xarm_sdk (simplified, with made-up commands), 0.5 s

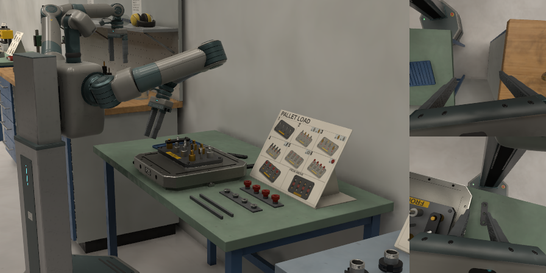R 326 -146 129, -40 2 -92, 7 100 -1, 48. L 540 469 393, 0 0 -100, 0 100 0, 128. Base. Camera -980 -2135 703, 61 75 -24, 78 -63 0
right.set_servo_cartesian([326.2, -146.4, 129.3, -179.3, -23.3, 175.5])
right.set_gripper_position(319)
left.set_servo_cartesian([540.3, 468.9, 393.4, -179.9, -0.1, -180.0])
left.set_gripper_position(850)
base.move(0.0, 0.0, 0.0)

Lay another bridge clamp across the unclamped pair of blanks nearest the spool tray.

right.set_servo_cartesian([311.9, -111.2, 54.1, -180.2, -27.8, 178.9])
left.set_servo_cartesian([540.6, 468.8, 393.2, -179.9, 0.0, -180.0])
base.move(-0.1, 0.1, 0.0)
